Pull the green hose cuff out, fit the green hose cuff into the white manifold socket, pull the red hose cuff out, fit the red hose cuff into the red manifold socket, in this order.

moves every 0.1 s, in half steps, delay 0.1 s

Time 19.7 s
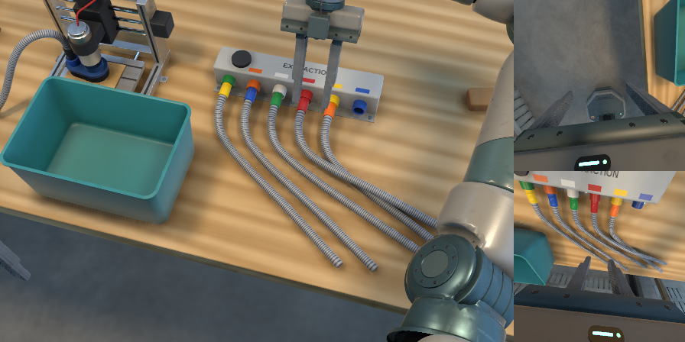C560 R513718409486587453596500472042e599666406 L402693305500600500536500593128e415638222

done
